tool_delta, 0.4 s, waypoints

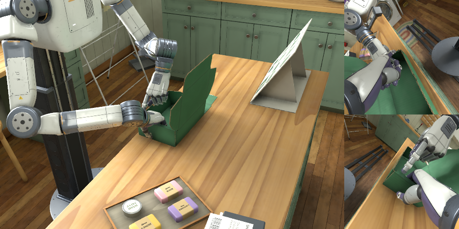R -104 799 1090, 7 99 14, 46 -16 88, 6, tips 15 38 123, 21 59 125, 4 59 124, -13 61 121, -27 60 109. L -81 734 1197, 10 98 18, 46 -21 87, 0, tips 26 -84 88, 27 -143 97, 5 -27 85, -8 -27 71, -22 -27 69. Base. Camera 1624, -2 55 84, 100 3 0

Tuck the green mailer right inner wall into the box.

R500500500500500500494t500505498i500495498m500498499r500500500l500499500 L500497509t501500500i500500500m500497493r499496493l500496493 B500500500
